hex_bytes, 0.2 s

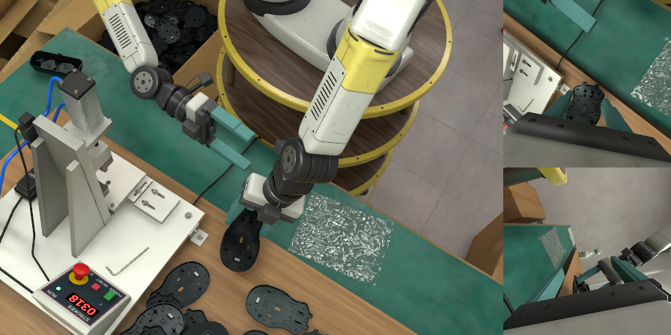R 62 970 589, 79 0 -62, 0 -100 0, 105. L 70 1012 442, -32 95 -3, 93 30 -20, 66. Camera 1121, 7 87 49, 100 -8 0

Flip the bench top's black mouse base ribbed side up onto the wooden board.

8008008008008008000C87AA7DF8E364A78D7D073D
